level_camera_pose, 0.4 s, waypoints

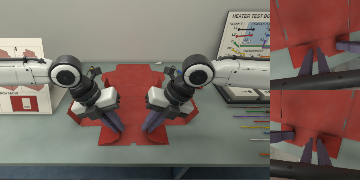R 44 400 244, -37 93 0, 93 37 1, 14. L -58 401 243, 37 93 0, 93 -37 1, 14. Base. Head 0 42. Camera 434, 0 67 74, 100 0 0
R511600311463593500593537501014 L485600311537593500593463501014 B500500500 E500500

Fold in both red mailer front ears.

R513593311472596500596528501014 L483590311524597500597476501014
